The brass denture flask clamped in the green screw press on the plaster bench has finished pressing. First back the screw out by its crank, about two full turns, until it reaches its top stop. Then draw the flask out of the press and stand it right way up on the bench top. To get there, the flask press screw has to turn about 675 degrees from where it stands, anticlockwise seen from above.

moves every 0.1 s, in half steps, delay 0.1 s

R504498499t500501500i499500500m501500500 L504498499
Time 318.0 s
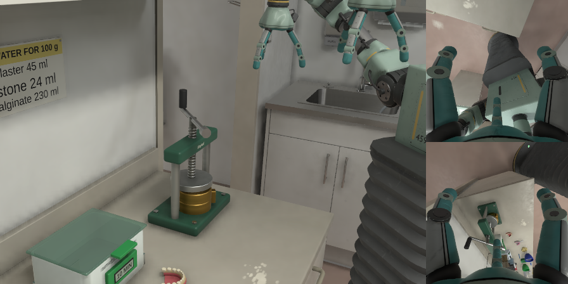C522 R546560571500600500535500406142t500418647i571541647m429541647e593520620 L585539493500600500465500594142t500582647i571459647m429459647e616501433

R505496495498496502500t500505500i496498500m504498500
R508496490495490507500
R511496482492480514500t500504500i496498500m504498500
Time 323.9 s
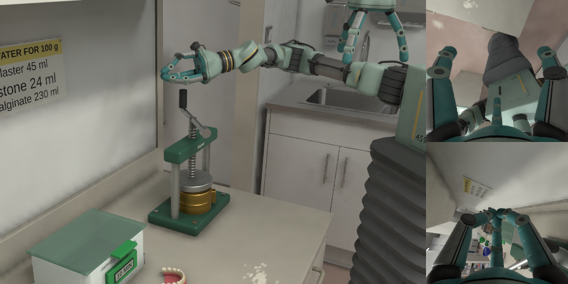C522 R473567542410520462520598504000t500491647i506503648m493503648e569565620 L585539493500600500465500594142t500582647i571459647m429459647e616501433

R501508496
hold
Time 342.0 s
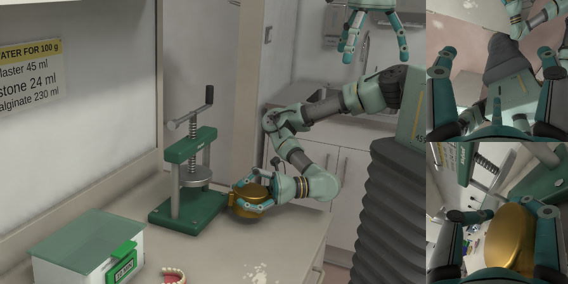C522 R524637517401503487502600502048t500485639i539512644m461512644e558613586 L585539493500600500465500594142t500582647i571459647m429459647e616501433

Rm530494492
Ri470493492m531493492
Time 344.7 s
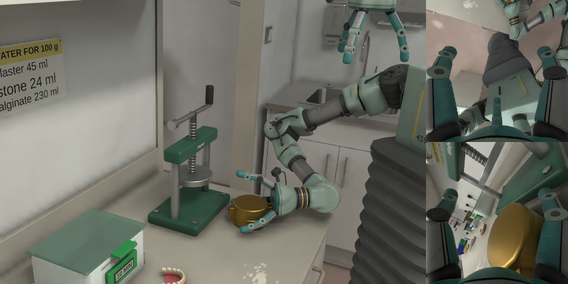C522 R525645517401503487503600502142t500419647i573542646m427542646e560617585 L585539493500600500465500594142t500582647i571459647m429459647e616501433

hold
R504486499500496500500t500499499
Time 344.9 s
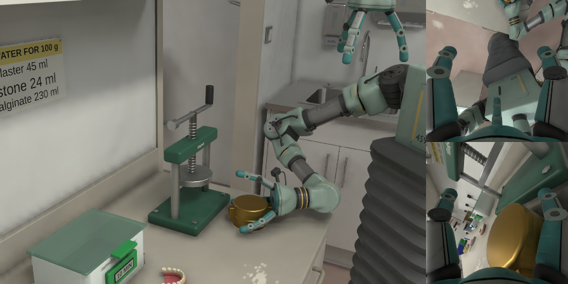C522 R525645517401503487503600502142t500418647i572542646m428541646e560617585 L585539493500600500465500594142t500582647i571459647m429459647e616501433

R504470501500492500500
R502444502500484500500e473436521
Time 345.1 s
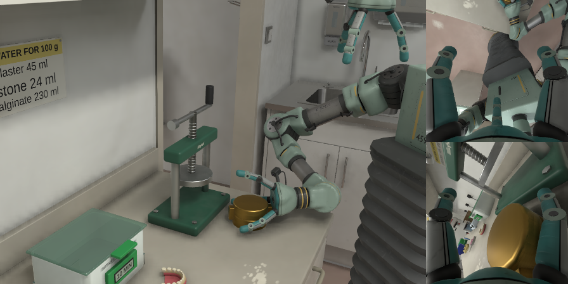C522 R525644517401503486503600502142t500418647i571541647m429541647e560617585 L585539493500600500465500594142t500582647i571459647m429459647e616501433

R502422502500476500500
R505400503500468500500
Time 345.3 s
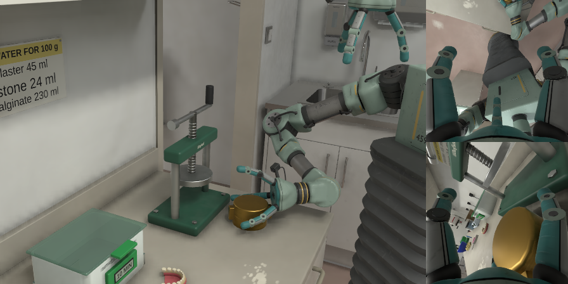C522 R525640517402503482503600503142t500418646i571541647m429541647e559614586 L585539493500600500465500594142t500582647i571459647m429459647e616501433

R509386504502462500500
R513382506502460500500
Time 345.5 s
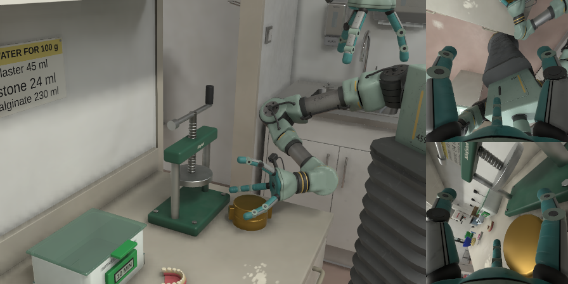C522 R525633517404503474503600503142t500418646i571541647m429541647e556606589 L585539493500600500465500594142t500582647i571459647m429459647e616501433

R515386505500462500500e506376578
R515404503500468500500e521406580
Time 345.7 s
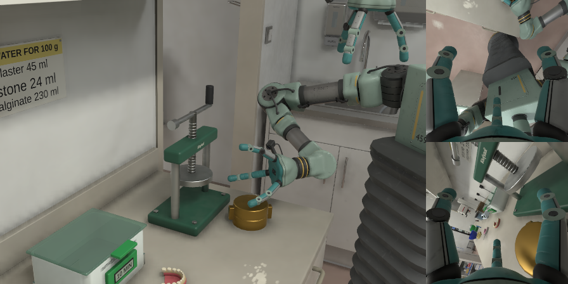C522 R526624517407504464503600504142t500418646i571541647m429541647e554595594 L585539493500600500465500594142t500582647i571459647m429459647e616501433

R513424502500474500500e530436574
R510448498500482502500e524462551
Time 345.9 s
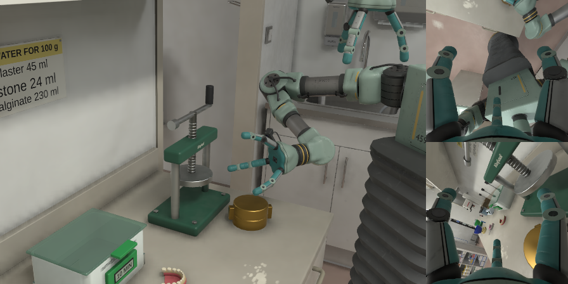C522 R527617517410504456503600504142t500418646i571541647m429541647e555587600 L585539493500600500465500594142t500582647i571459647m429459647e616501433

hold
hold
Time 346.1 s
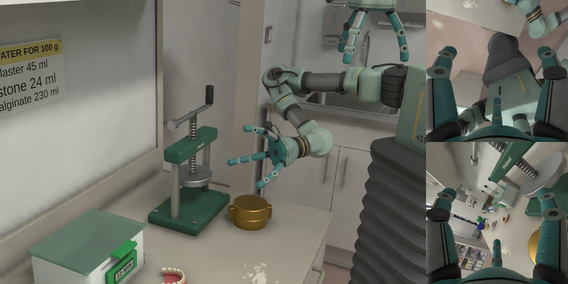C522 R527613517412504452502600504142t500418646i571541647m429541647e558583605 L585539493500600500465500594142t500582647i571459647m429459647e616501433

R504494497500498500500
hold
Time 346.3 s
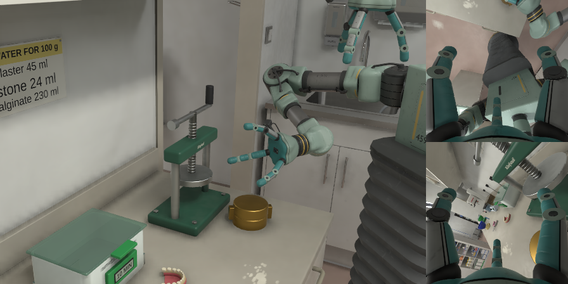C522 R528612517413503451502600504142t500418646i571541647m429541647e558582606 L585539493500600500465500594142t500582647i571459647m429459647e616501433

hold
hold
hold
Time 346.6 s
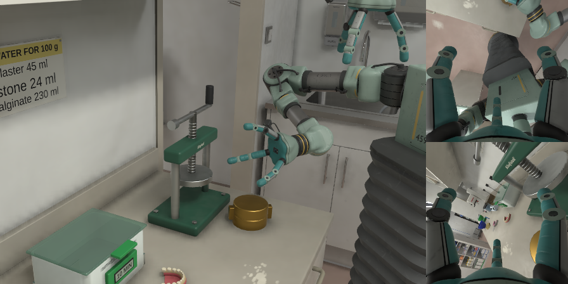C522 R528612517413504451502600504142t500418646i571541647m429541647e558582606 L585539493500600500465500594142t500582647i571459647m429459647e616501433

hold
hold
